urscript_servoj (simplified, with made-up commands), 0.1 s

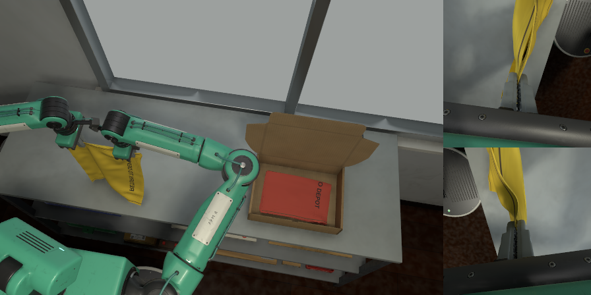R joints 99 24 -83 108 96 -96 -6, 512 -30 320, 8 2 -100, 100 1 8, 2. L joints 110 39 -92 113 105 -92 -16, 510 135 347, 7 -1 -100, -100 0 -7, 3. Torso joints 713. Base. Camera 9 -415 1457, 45 7 -89, 16 -99 0
right: servoj([1.7274, 0.4272, -1.4506, 1.8856, 1.6842, -1.6730, -0.1098])
right: rq_move(250)
left: servoj([1.9219, 0.6828, -1.6087, 1.9778, 1.8290, -1.6024, -0.2720])
left: rq_move(249)
set_torso([0.713])
set_base([0.000, 0.000, 0.0000])

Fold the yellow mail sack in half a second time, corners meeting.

right: servoj([1.7203, 0.4514, -1.4487, 1.8673, 1.6999, -1.6827, -0.1445])
right: rq_move(255)
left: servoj([1.8972, 0.6512, -1.6190, 1.9450, 1.8240, -1.5921, -0.2756])
left: rq_move(255)
set_torso([0.711])
